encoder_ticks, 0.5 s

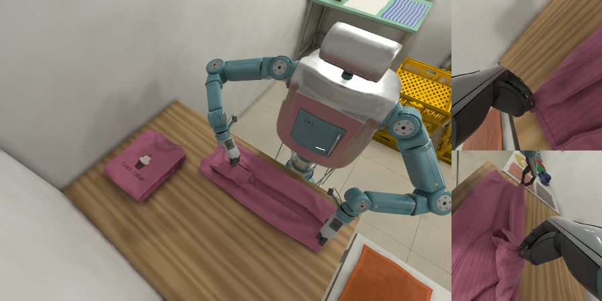R joints 45 70 -50 119 88 -56 -28, 397 -241 949, 0 0 -100, 39 92 0, 0, tips 15 43 123, 21 57 125, 4 53 123. L joints 26 53 -46 127 21 -74 56, 423 232 876, 0 1 -100, -100 5 0, 2, tips 16 -41 122, 21 -57 124, 4 -59 124. Torso joints 341. Base. Camera 859 75 1864, -44 -34 -83, -61 79 0
2560,2839,1475,3404,3051,1407,1728,0,15,43,123,21,57,125,4,53,123,2349,2651,1523,3488,2283,1205,2680,2,16,-41,122,21,-57,124,4,-59,124,341,0,0,2048

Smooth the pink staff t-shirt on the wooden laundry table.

2642,2759,1493,3298,3046,1330,1757,0,17,52,120,20,48,122,4,53,123,2394,2623,1528,3439,2320,1199,2644,0,16,-48,120,20,-52,122,4,-56,123,341,0,0,2048
